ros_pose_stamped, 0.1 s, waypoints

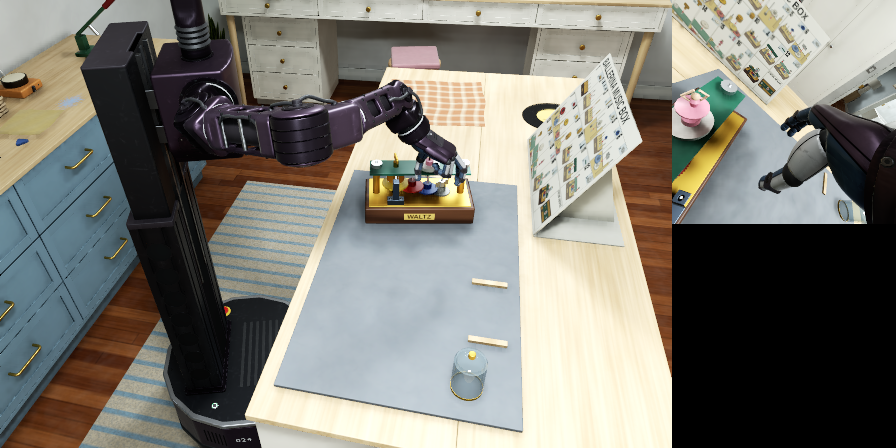R 539 -226 1051, 0 0 -100, 96 -27 0, 67, tips 13 0 104, 20 79 105, 5 79 106, -8 34 56, -18 32 50. Base. Camera 282 -1135 1704, 3 77 -64, 100 -8 -5
pose: {position: {x: 0.5393, y: -0.2255, z: 1.0512}, orientation: {x: 0.795, y: 0.606, z: 0.002, w: 0.001}}
gripper: {position: 0.0668}
thumb: {thumb_x: 0.0129, thumb_y: -0.0004, thumb_z: 0.1044}
index: {index_x: 0.0199, index_y: 0.0790, index_z: 0.1051}
middle: {middle_x: 0.0050, middle_y: 0.0791, middle_z: 0.1056}
ring: {ring_x: -0.0081, ring_y: 0.0338, ring_z: 0.0557}
little: {little_x: -0.0176, little_y: 0.0324, little_z: 0.0498}
base: {forward: 0.0000, left: 0.0000, turn_left: 0.000}

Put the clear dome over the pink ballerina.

pose: {position: {x: 0.5328, y: -0.3022, z: 1.0437}, orientation: {x: 0.781, y: 0.624, z: 0.001, w: -0.001}}
gripper: {position: 0.0672}
thumb: {thumb_x: 0.0129, thumb_y: -0.0008, thumb_z: 0.1042}
index: {index_x: 0.0201, index_y: 0.0798, index_z: 0.1050}
ring: {ring_x: -0.0081, ring_y: 0.0338, ring_z: 0.0548}
little: {little_x: -0.0174, little_y: 0.0323, little_z: 0.0498}
base: {forward: -0.0002, left: 0.0000, turn_left: 0.000}
